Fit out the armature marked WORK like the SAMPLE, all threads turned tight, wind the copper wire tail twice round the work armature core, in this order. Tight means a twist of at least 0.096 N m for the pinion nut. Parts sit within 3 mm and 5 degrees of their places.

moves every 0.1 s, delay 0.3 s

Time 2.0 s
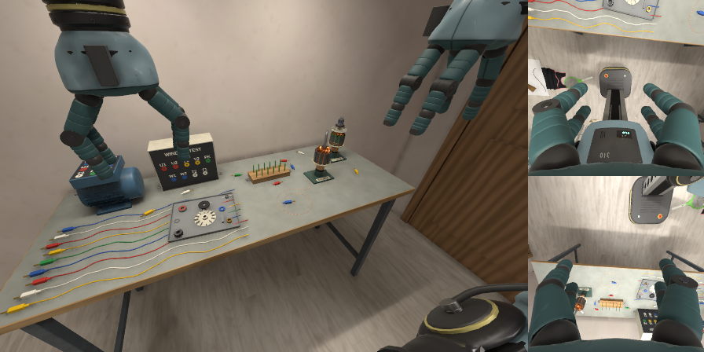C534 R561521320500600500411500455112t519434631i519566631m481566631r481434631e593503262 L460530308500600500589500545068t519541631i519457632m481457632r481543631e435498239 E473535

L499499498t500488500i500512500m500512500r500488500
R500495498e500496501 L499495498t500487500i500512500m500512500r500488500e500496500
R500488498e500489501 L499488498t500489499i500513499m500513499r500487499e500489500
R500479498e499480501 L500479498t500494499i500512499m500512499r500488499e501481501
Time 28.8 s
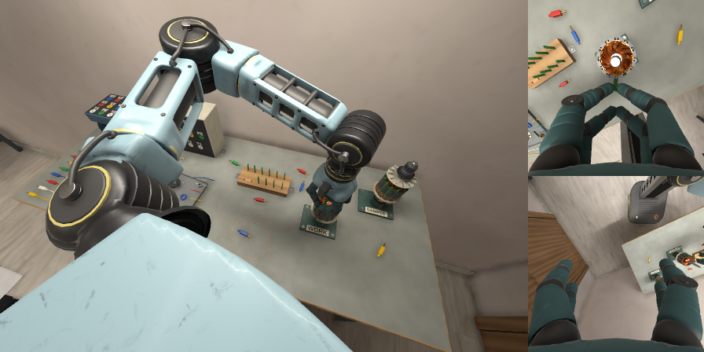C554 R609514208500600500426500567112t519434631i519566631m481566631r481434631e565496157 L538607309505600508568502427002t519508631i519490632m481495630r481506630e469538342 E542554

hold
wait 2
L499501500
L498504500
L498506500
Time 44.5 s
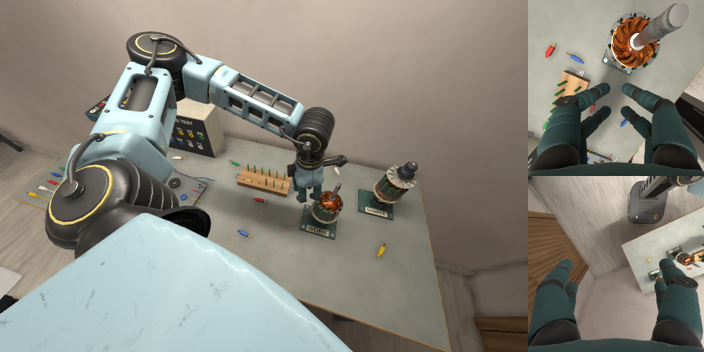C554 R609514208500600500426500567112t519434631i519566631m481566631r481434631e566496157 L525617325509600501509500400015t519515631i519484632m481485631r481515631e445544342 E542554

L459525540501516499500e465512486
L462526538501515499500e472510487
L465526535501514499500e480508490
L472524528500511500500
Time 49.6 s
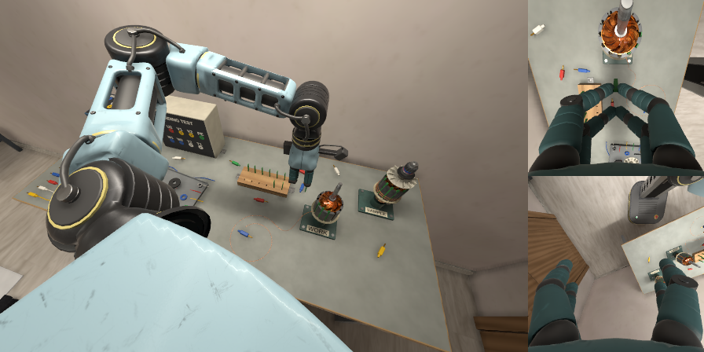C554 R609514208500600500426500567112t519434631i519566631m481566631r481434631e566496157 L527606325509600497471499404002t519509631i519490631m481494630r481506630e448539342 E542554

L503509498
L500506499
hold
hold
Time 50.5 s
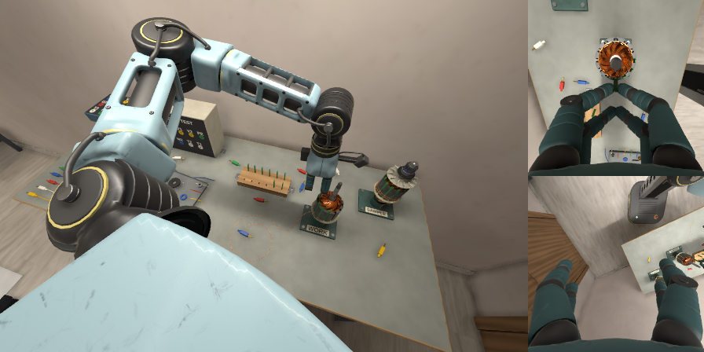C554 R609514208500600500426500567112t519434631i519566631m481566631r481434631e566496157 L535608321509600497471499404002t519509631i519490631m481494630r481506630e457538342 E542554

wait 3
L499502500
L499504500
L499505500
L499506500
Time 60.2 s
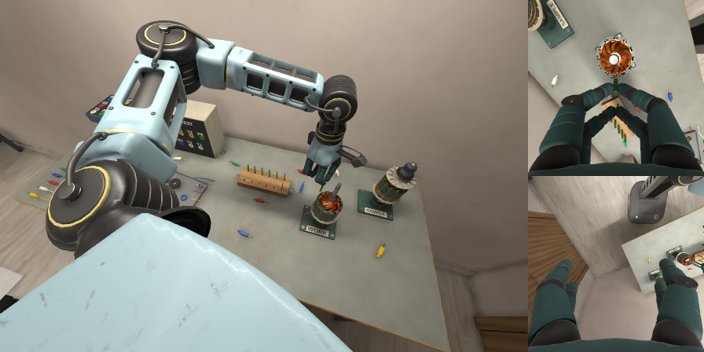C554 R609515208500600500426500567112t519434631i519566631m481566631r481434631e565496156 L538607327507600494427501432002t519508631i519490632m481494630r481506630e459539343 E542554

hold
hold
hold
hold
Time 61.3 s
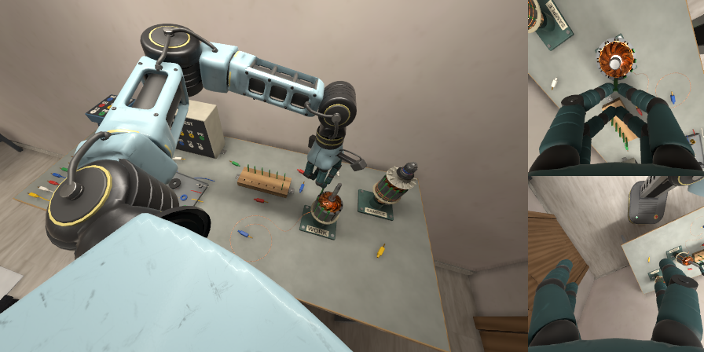C554 R609515208500600500426500567112t519434631i519566631m481566631r481434631e566497156 L538608327508599494427502432002t519508631i519490632m481494630r481506630e460540343 E542554

L499503500
L499505500
L499506500
L499506500
L499506500
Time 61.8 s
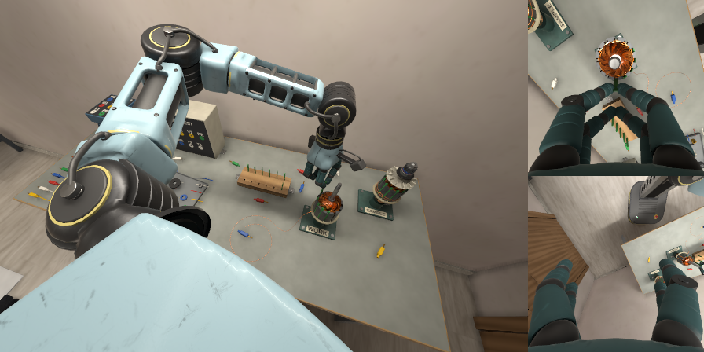C554 R609515208500600500426500567112t519434631i519566631m481566631r481434631e566497156 L538609327508599494426501432002t519508631i519490632m481494630r481506630e460540343 E542554

L499505499
L499506499
L499506499e503498499
L499506500e504498499
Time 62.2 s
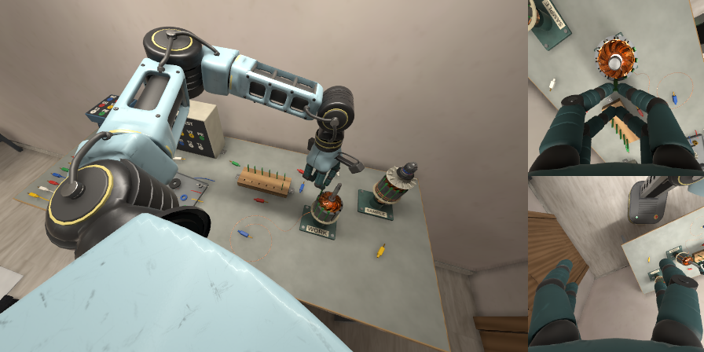C554 R609515208500600500426500567112t519434631i519566631m481566631r481434631e566497156 L538612327508599494426501432002t519508631i519490632m481494630r481506630e460541343 E542554

L499505500e501501500
L499505500e503502500
L499506500e503502500
L499506500e503503500
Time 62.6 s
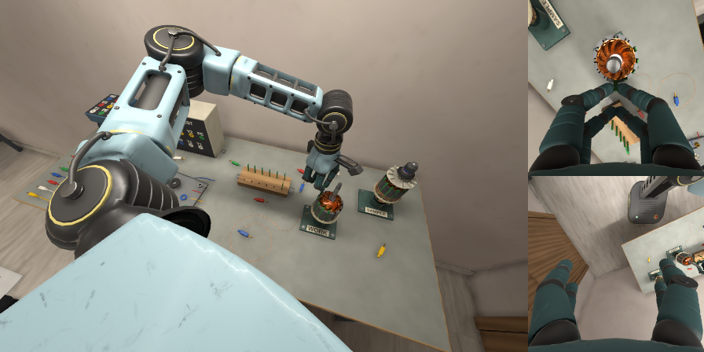C554 R609514208500600500426500567112t519434631i519566631m481566631r481434631e566496157 L538613327508600494426501432002t519508631i519490632m481494630r481506630e461540343 E542554

L499506499
L499506499
L499506499
L499506499
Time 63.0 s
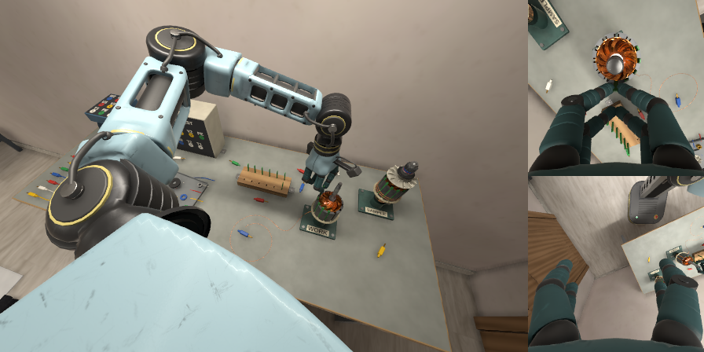C554 R609514208500600500426500567112t519434631i519566631m481566631r481434631e566496157 L538615328508600494426501432002t519508631i519490632m481494630r481506630e461541343 E542554

L499506499
L499506500
L499505500
hold
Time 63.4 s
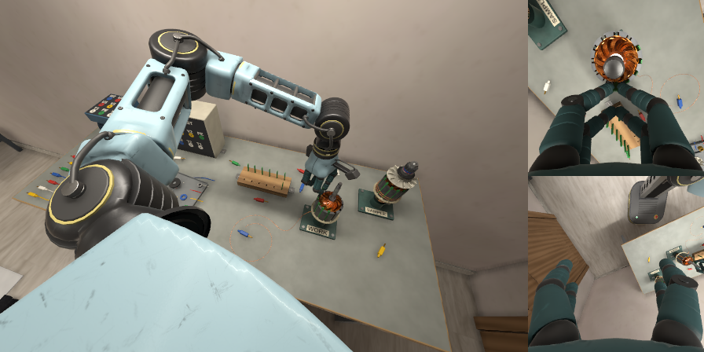C554 R609514208500600500426500567112t519434631i519566631m481566631r481434631e566496157 L538618327508599494426501432002t519508631i519490632m481494630r481506630e461542343 E542554

hold
hold
Lt500494498i500510496m500507497r500493497
Lt500498499i500504499m500502499r500498499
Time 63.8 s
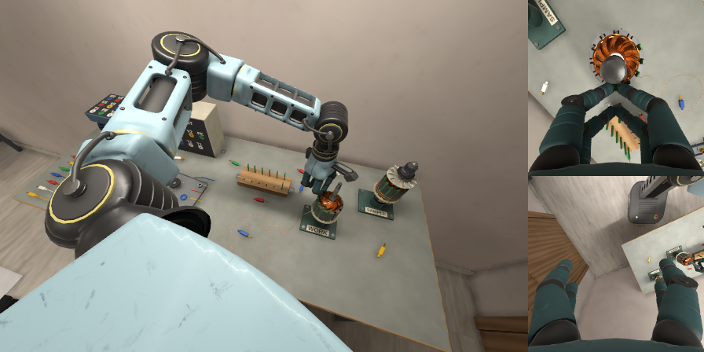C554 R609514208500600500426500567112t519434631i519566631m481566631r481434631e566496157 L538619327508599494426501432002t519508631i519490632m481494630r481506630e462543343 E542554

L499499499t500501500i500499500m500499500r500501500
Lt500503500i500497500m500497500r500503500
Lt500505500i500495500m500495500r500505500
L499499500t500506499i500494499m500494500r500506500
Lt500504499i500497499r500506500
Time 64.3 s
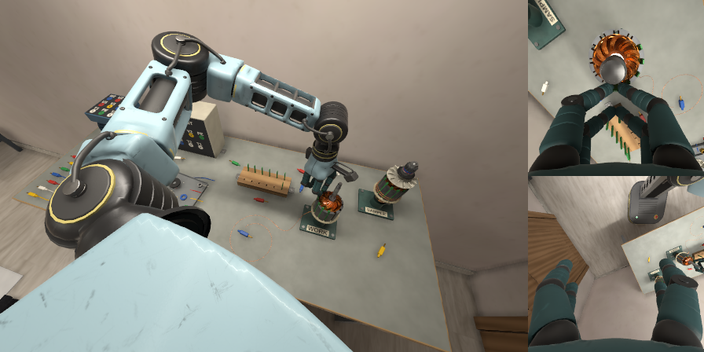C554 R609514208500600500426500567112t519434631i519566631m481566631r481434631e566496157 L538619327508599494426501432005t519510632i519489632m481493630r481507630e462543343 E542554

Lm500496501r500504501
Li500501500
L499499499t500501501
L499498499t500501501r500501500
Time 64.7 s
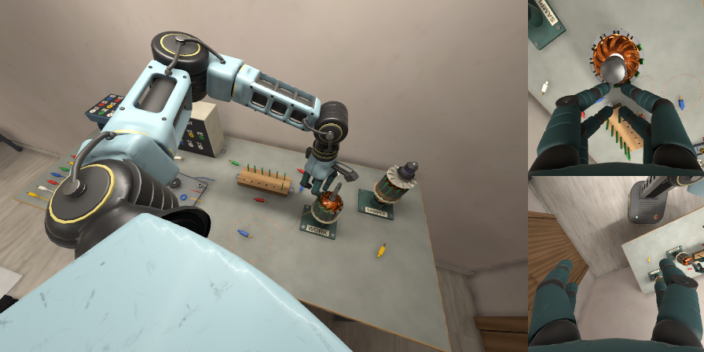C554 R609514208500600500426500567112t519434631i519566631m481566631r481434631e566496157 L538619327508599494426501432014t519515630i519484631m481487630r481513630e461543343 E542554

L499494500
L497491501500499500500
L493490504500496500500t500499500
L487493509500493500500
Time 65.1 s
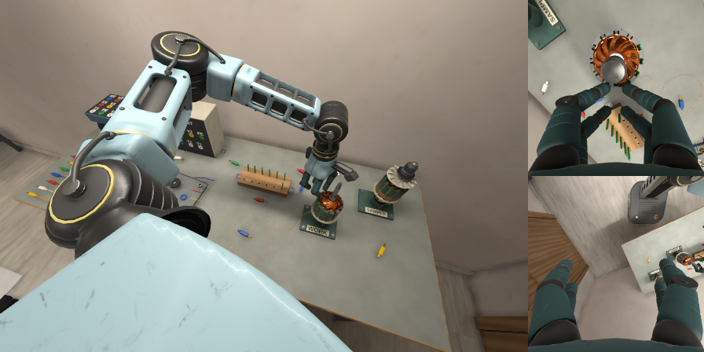C554 R609514208500600500426500567112t519434631i519566631m481566631r481434631e566496157 L538619327508599494426501432015t519516631i519485631m481486631r481515631e462543343 E542554

L478502517500488500500
L469513523499484500500
L462524529499480500500
L458531532499478499500
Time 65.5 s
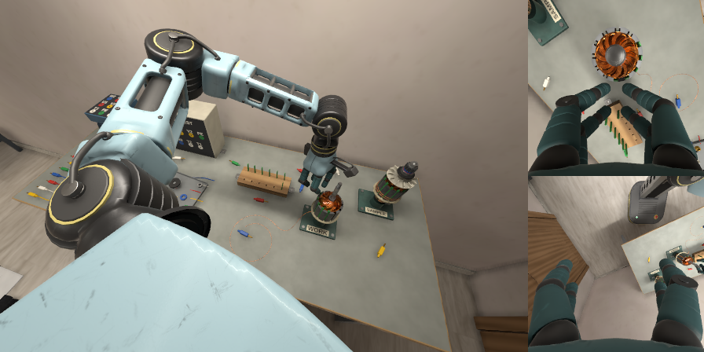C554 R609514208500600500426500567112t519434631i519566631m481566631r481434631e566496157 L536616330508599494430502428014t519515631i519485631m481486631r481515631e456542343 E542554

L458535532499477500500
L461536529499479500500e471511493
L468534524500483500500
L476529517500487500500
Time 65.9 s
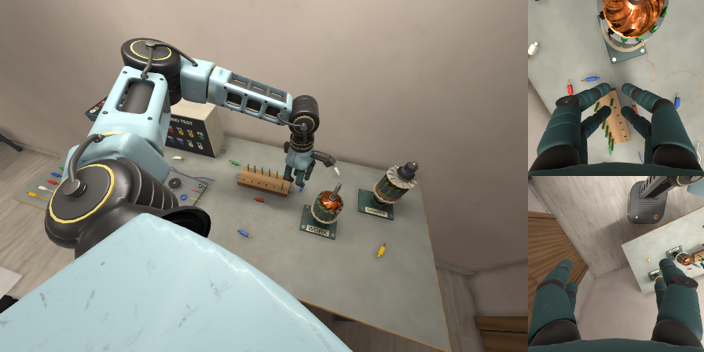C554 R609514208500600500426500567112t519434631i519566631m481566631r481434631e566496156 L523624340510599495450501414014t519515631i519485631m481486631r481515631e443547341 E542554

L486522510500492500500
L493515504
L497508501501499500500
hold
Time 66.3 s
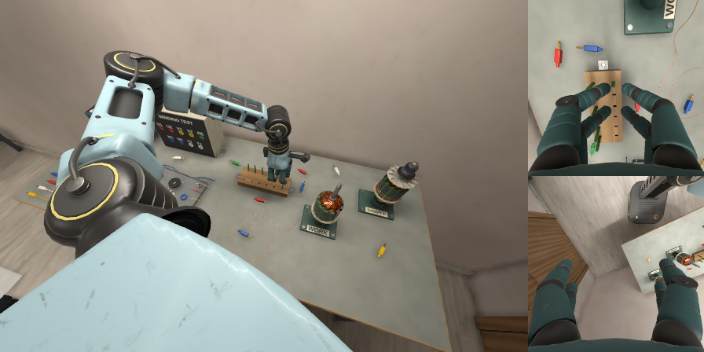C554 R609514208500600500426500567112t519434631i519566631m481566631r481434631e566496157 L512636348511599496468500405014t519515631i519485631m481486631r481515631e437550340 E542554

hold
hold
hold
hold
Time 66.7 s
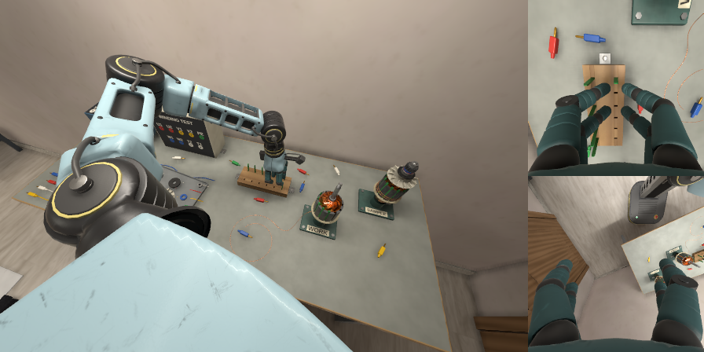C554 R609514208500600500426500567112t519434631i519566631m481566631r481434631e566496157 L511639349511599496470500405014t519515631i519485631m481486631r481515631e437551340 E542554

L501499499
hold
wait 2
L500505499
L500511499
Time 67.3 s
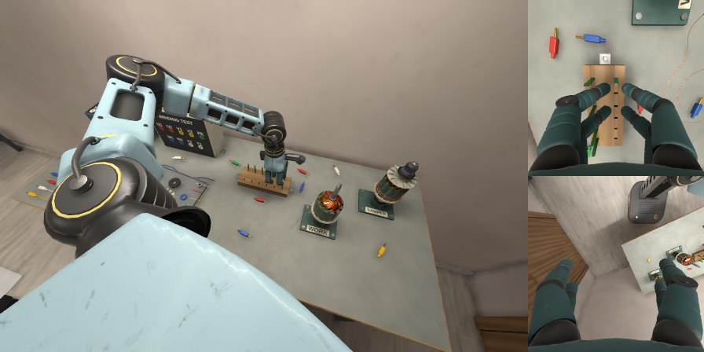C554 R609514208500600500426500567112t519434631i519566631m481566631r481434631e566496157 L512639349511599497470500405014t519515631i519485631m481486631r481515631e438551340 E542554

L500514499
L500512499t500494500i500506500m500505500r500495500
L500509499
L499505499t500494500i500506500m500505500r500495500
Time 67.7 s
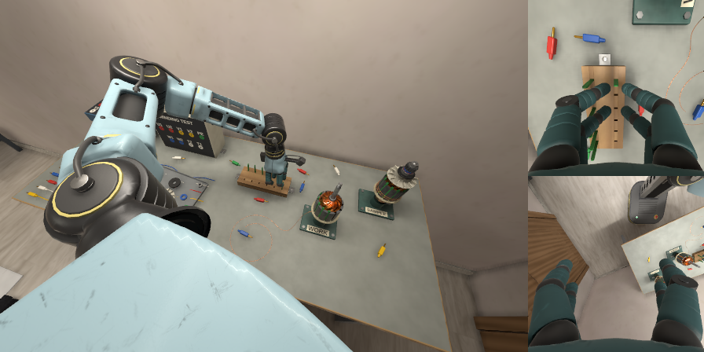C554 R609514208500600500426500567112t519434631i519566631m481566631r481434631e566496157 L512642349511599497470500405014t519515631i519485631m481486631r481515631e439552340 E542554

Lt500494500i500506500m500505500r500495500
Lt500499499i500501499m500505500r500495500
Lt500500499m500505500r500495500
Lt500496499i500506498m500502499r500498499
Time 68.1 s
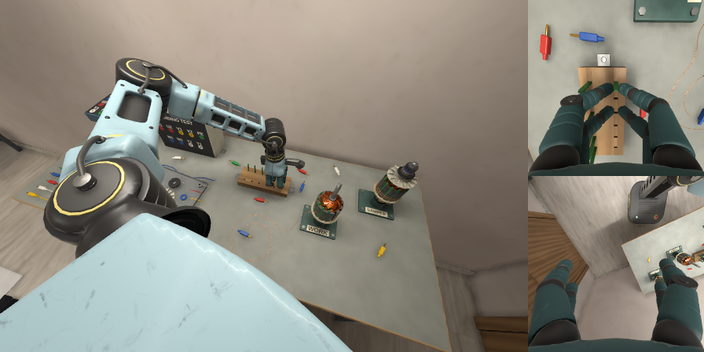C554 R609514208500600500426500567112t519434631i519566631m481566631r481434631e566496157 L512645349511599497470500405004t519509632i519489632m481491631r481510631e440552340 E542554

Lt500492497i500511496m500506496r500494496
Lt500489496i500515494m500511494r500490494
Li500515494
Lr500491496
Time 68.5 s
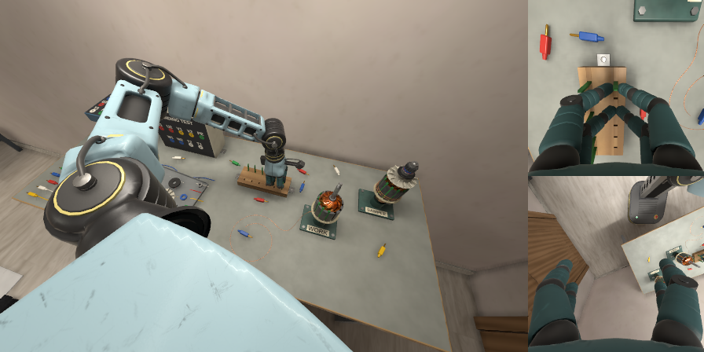C554 R609514208500600500426500567112t519434631i519566631m481566631r481434631e566496157 L512645349511599497470500405003t519509632i519490632m481494631r481507631e440552340 E542554

L499497499
L500493499
L501485499
L502477498500502500500
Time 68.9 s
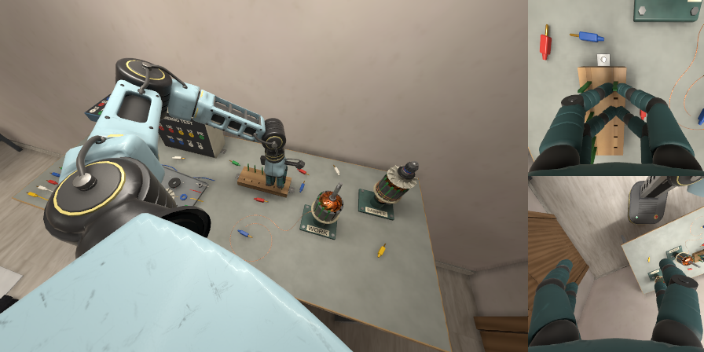C554 R609514208500600500426500567112t519434631i519566631m481566631r481434631e566496157 L512644349511599497470500405002t519508631i519490632m481495630r481506630e440552340 E542554

L507467495500508499500
L515460491500514499500
L524457486500523499500e515485504
L532455482499530499500e525484506
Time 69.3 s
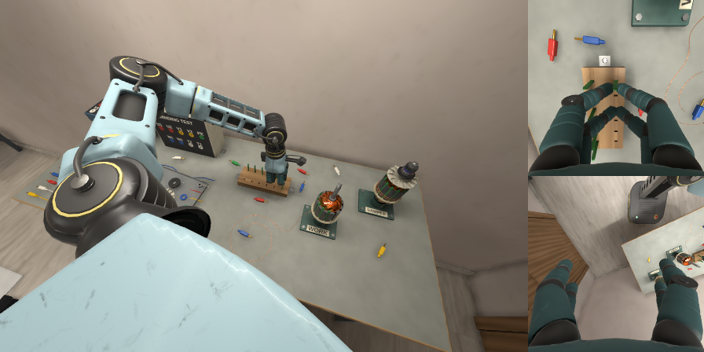C554 R609514208500600500426500567112t519434631i519566631m481566631r481434631e566496157 L513637348512599496467500406002t519508631i519490632m481495630r481506630e438550340 E542554

L537456479499535499500e533483507
L540457477499537499500e537485506
L541457476499538499500e540484504
L541459477499538499500
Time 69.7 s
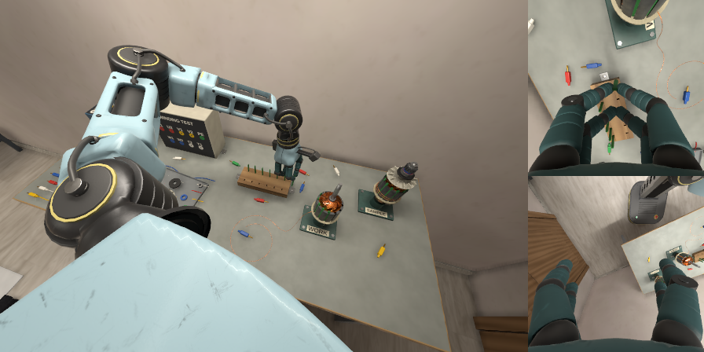C554 R609514208500600500426500567112t519434631i519566631m481566631r481434631e566496156 L522624344511599493443501418002t519508631i519490632m481495630r481506630e442547341 E542554

L536467479499535499500
L531477482499530499500
L522490486499521499500
L514501491499514499500
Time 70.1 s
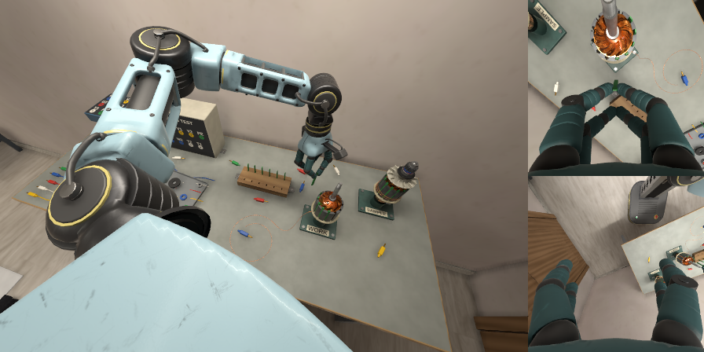C554 R609513208500600500426500567112t519434631i519566631m481566631r481434631e566496157 L536609336507599488412501453002t519508631i519490632m481495630r481506630e455541343 E542554

L507507495
L502509498
L499506499
hold
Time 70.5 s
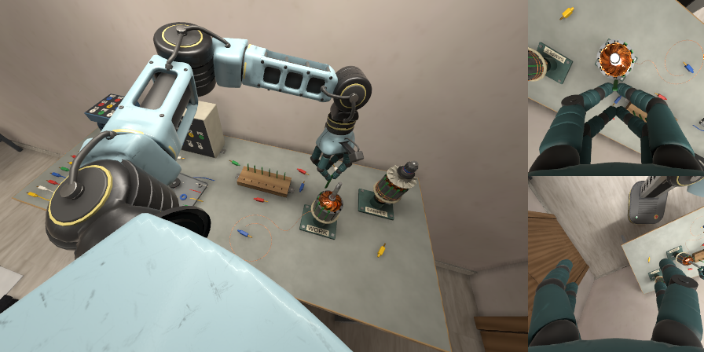C554 R609514208500600500426500567112t519434631i519566631m481566631r481434631e565496157 L544606331504599485403501477002t519508631i519490632m481495630r481506630e466540342 E542554

hold
hold
hold
hold
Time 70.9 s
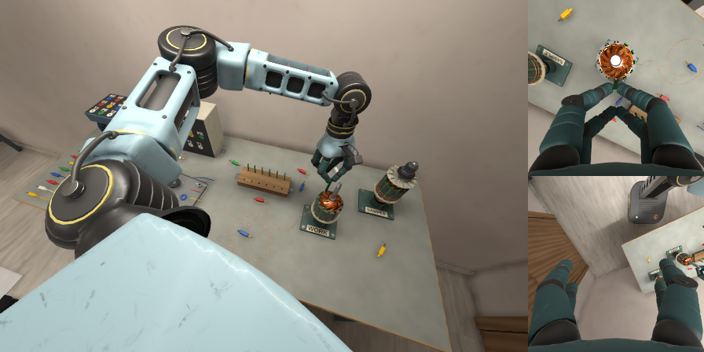C554 R609513208500600500426500567112t519434631i519566631m481566631r481434631e566496157 L544608331505599485403501478002t519508631i519490632m481495630r481506630e466541342 E542554

L499500500
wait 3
L499501500
L499503500
L499505500
L499506500
L499506500
L499506500
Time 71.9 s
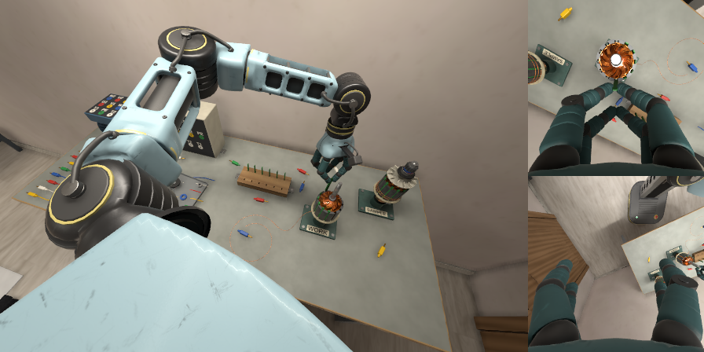C554 R609514208500600500426500567112t519434631i519566631m481566631r481434631e566496157 L544608331505599485403501477002t519508631i519490632m481495630r481506630e466541342 E542554

L498505499
L498505499
L498506499
L499506499t500492497i500516493
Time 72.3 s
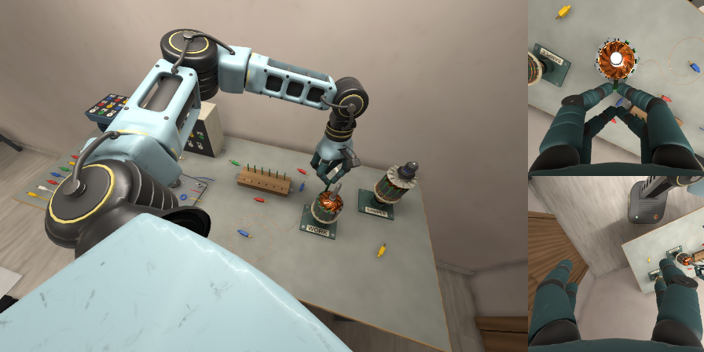C554 R609514208500600500426500567112t519434631i519566631m481566631r481434631e566496157 L544611331505599485403501477002t519508631i519490632m481495630r481506630e467542342 E542554

L499506499
L499506500
L499506500
L499506500
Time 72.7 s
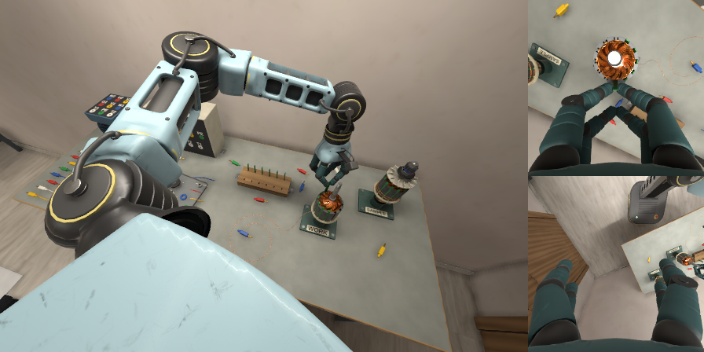C554 R609514208500600500426500567112t519434631i519566631m481566631r481434631e566496157 L544613331505599485403501477002t519508631i519490632m481495630r481506630e467543342 E542554

L499506499
L499506499
L499506499
L498506500
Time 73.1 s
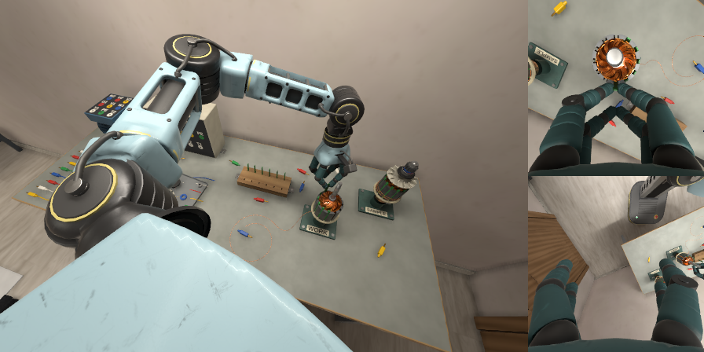C554 R609514208500600500426500567112t519434631i519566631m481566631r481434631e566496157 L544615331505599485403501477002t519508632i519490632m481495630r481506630e467544343 E542554

L498506500
L498506500
L499504499
L499502499
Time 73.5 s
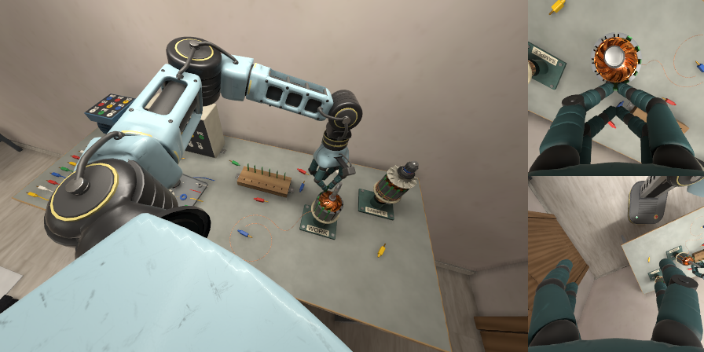C554 R609514208500600500426500567112t519434631i519566631m481566631r481434631e566496157 L544618331505599485403501477002t519508632i519490632m481495630r481506630e467545343 E542554

hold
hold
Lt500493497i500511495m500507497r500493497
Lt500498499i500504499m500502499r500498499
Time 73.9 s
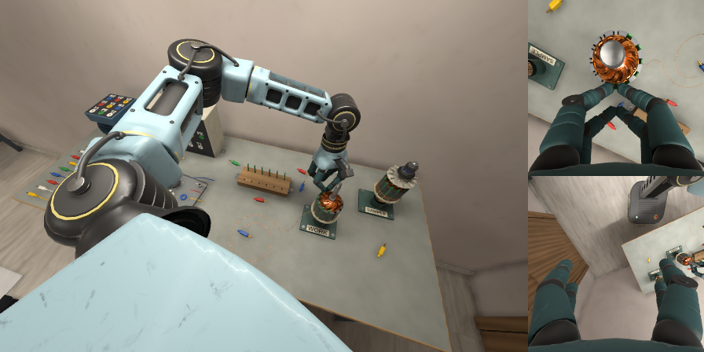C554 R609514208500600500426500567112t519434631i519566631m481566631r481434631e566496157 L544619331505599485403501477002t519508632i519490632m481495630r481506630e467546343 E542554

Lt500501500i500499500m500499500r500501500
Lt500503500i500497500m500497500r500503500
Lt500505500i500495500m500495500r500505500
Lt500507499i500494499m500493500r500506500
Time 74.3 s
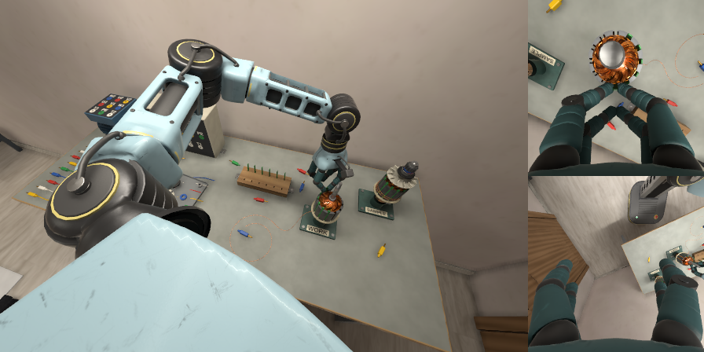C554 R609514208500600500426500567112t519434631i519566631m481566631r481434631e566496157 L544619331505599485403501477003t519509632i519490632m481494630r481507630e467546343 E542554

Lt500504500i500497499
Lt500504500i500499499r500504501
Lm500498500
L499499500
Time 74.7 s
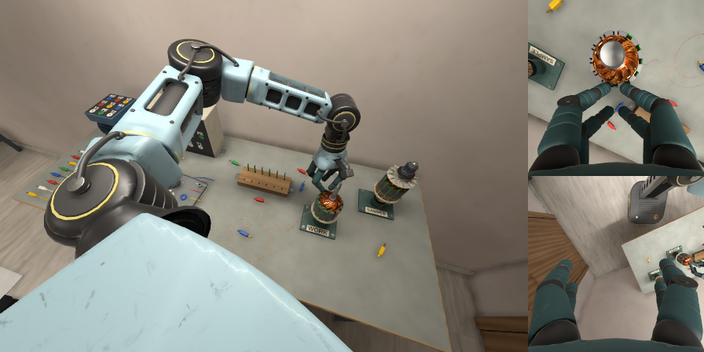C554 R609514208500600500426500567112t519434631i519566631m481566631r481434631e566496157 L544619331505599485403501477013t519513631i519484632m481488631r481512630e467546343 E542554

L498498500
L499494500t500502500e500495500
L499489500501499500500t500499500e500491499
L498486500501495500500
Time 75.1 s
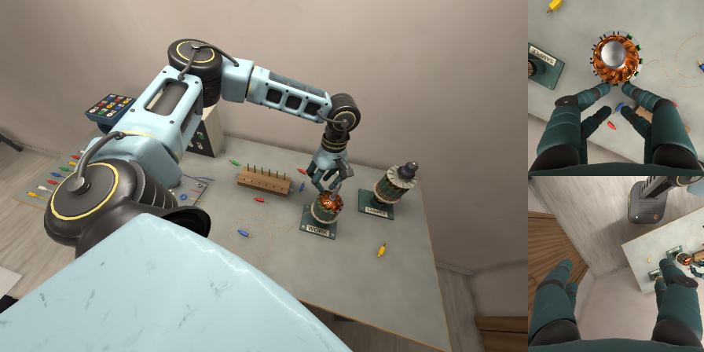C554 R609514208500600500426500567112t519434631i519566631m481566631r481434631e566496157 L544619331505599485403501477015t519516631i519484631m481486631r481515631e467546343 E542554

L497485501500489500500
L495487504500480500500
L494493506500473500500
L493499507500466500500
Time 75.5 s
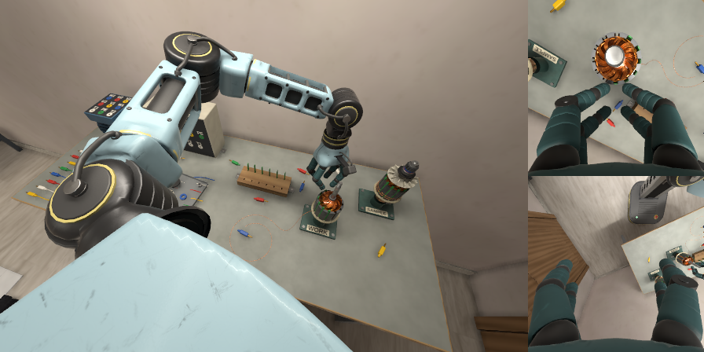C554 R609513208500600500426500567112t519434631i519566631m481566631r481434631e565496157 L544614331506599486404501472015t519515631i519484631m481486631r481515631e466542342 E542554

L492504507500462500500m500499500
L492506508500460500500
L492507508500459501500
L492507508500459501500e493496500
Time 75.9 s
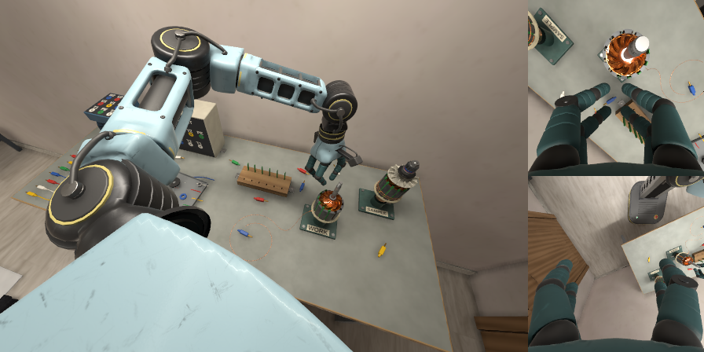C554 R609513208500600500426500567112t519434631i519566631m481566631r481434631e566496157 L542613333510599488418501443015t519515631i519484631m481486631r481515631e463541343 E542554

L492507507500459500500
L492507508500459500500
L492508508500459500500
L492507508500459501500
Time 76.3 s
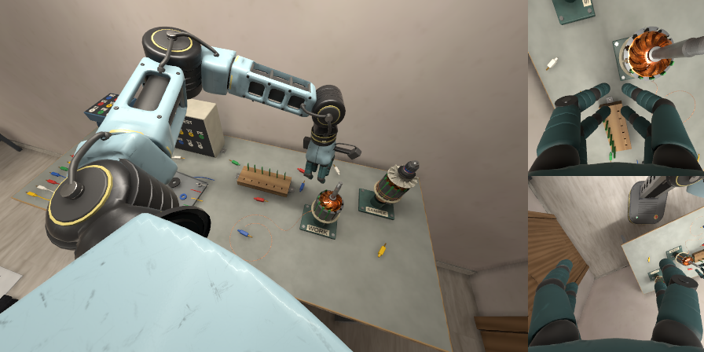C554 R609513208500600500426500567112t519434631i519566631m481566631r481434631e566496157 L540616337514599495462501408015t519515631i519484631m481485631r481515631e458541343 E542554

L492507507500459501500
L492507507500459500500
L493507507500459500500
L493507508500459500500e503499500
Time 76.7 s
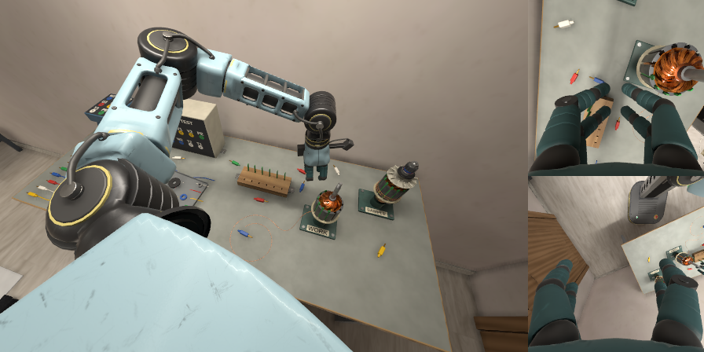C554 R609514208500600500426500567112t519434631i519566631m481566631r481434631e566496157 L537619340514599502511500401015t519515631i519484631m481485631r481515631e457542343 E542554

L493507508500459501500
L492507508500459500500
L493507508500459500500
L493507508500459500500
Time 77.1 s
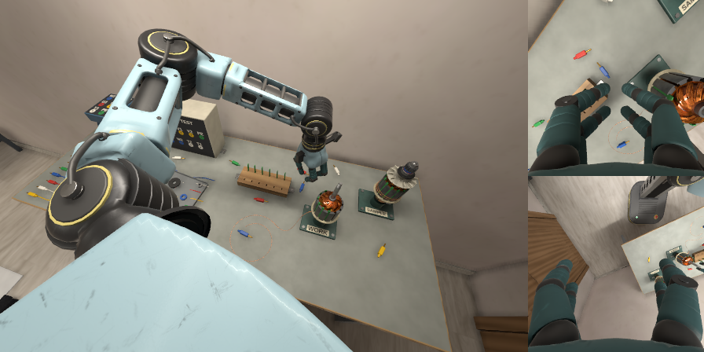C554 R609514208500600500426500567112t519434631i519566631m481566631r481434631e566496157 L535622343511599508558500419015t519515631i519484631m481485631r481515631e457542343 E542554

L493507508500459500500
L493507508500459500500
L493508508500459500500e507501500
L493507508500459500500
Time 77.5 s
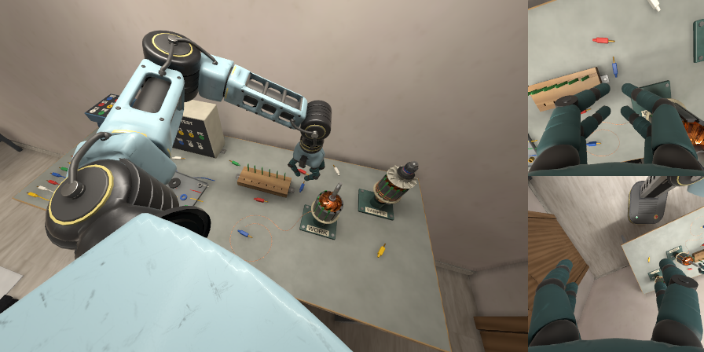C554 R609514208500600500426500567112t519434631i519566631m481566631r481434631e566496156 L532625346506599512590500457015t519515631i519484631m481485631r481515631e458543343 E542554

L493507509500459500500
L492507508500459500500
L492507508500459500500
L492507508500459500500
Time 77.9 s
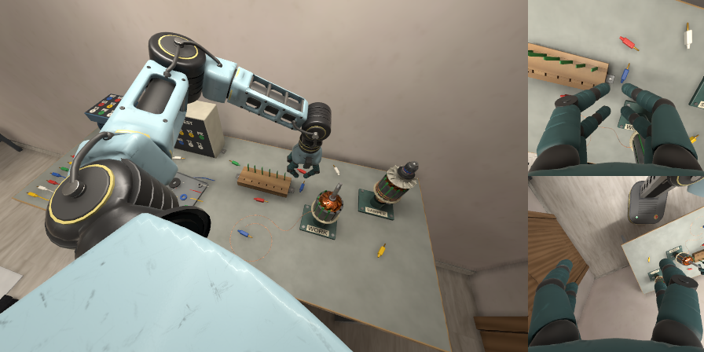C554 R609514208500600500426500567112t519434631i519566631m481566631r481434631e566496157 L530627349500599513600500500015t519515631i519484631m481485631r481515631e459543343 E542554

L493507508500459500500
L493507509500459500500e505503500
L493508509500459500500
L493509508500461500500
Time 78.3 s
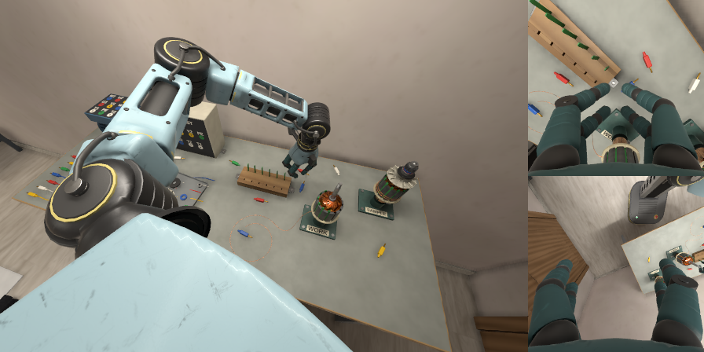C554 R609514208500600500426500567112t519434631i519566631m481566631r481434631e566496156 L527630353493599510584500555015t519515631i519484631m481485631r481515631e461546343 E542554

L493511507500465500500
L494512506500471500500
L496514504500479500500
L498512502501487499500
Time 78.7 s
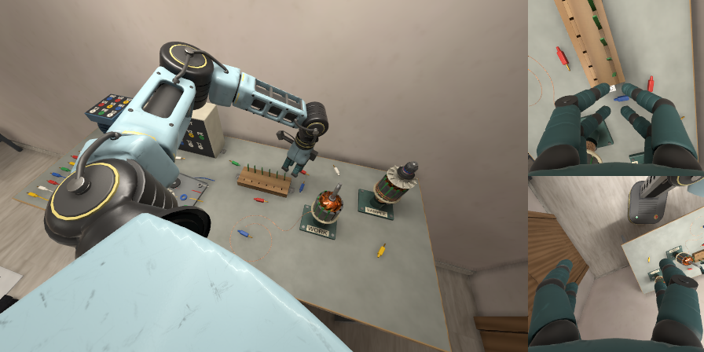C554 R609514208500600500426500567112t519434631i519566631m481566631r481434631e566496156 L525634356489599506549501587015t519515631i519484631m481485631r481515631e462548343 E542554

L498510500
L498506500500498500500
hold
L499500500500500500500
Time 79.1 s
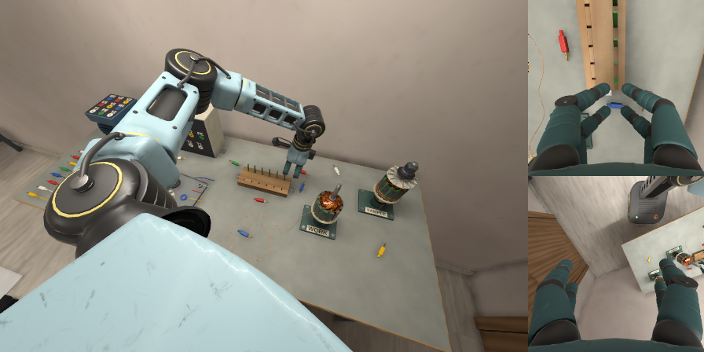C554 R609514208500600500426500567112t519434631i519566631m481566631r481434631e566496156 L524639357489599504530500595015t519515631i519484631m481485631r481515631e462550343 E542554

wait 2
L499506499
L500512500
L500514500
L500512500t500495500i500505500m500504500r500495500
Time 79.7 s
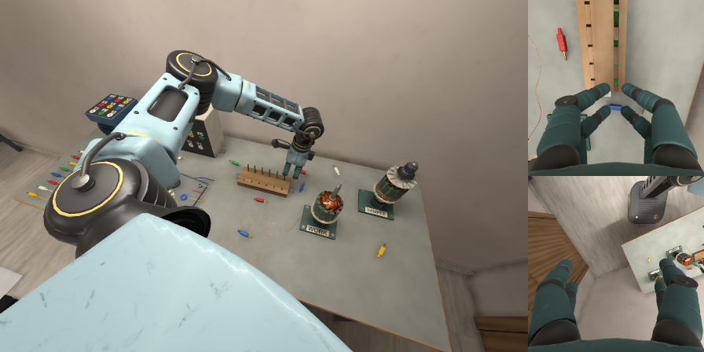C554 R609514208500600500426500567112t519434631i519566631m481566631r481434631e566496156 L524639357488599503530500595015t519515631i519484631m481485631r481515631e463551343 E542554

L499508499
L499505499t500495500i500505500r500495500
L499502499t500495500i500505500m500504500r500495500
Lt500495500i500505500m500504500r500495500
